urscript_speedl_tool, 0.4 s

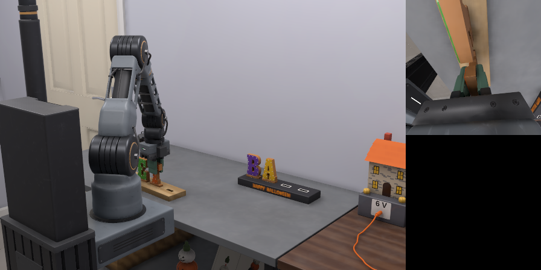R -178 598 1740, -1 100 1, 71 0 71, 16. Base. Camera 679, 0 26 96, 100 2 0

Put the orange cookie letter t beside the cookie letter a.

speedl(in_tool([0.000, 0.042, -0.088, 0.00, 0.00, 0.00]), a=5)
rq_move(255)
set_base([0.000, 0.000, 0.000])
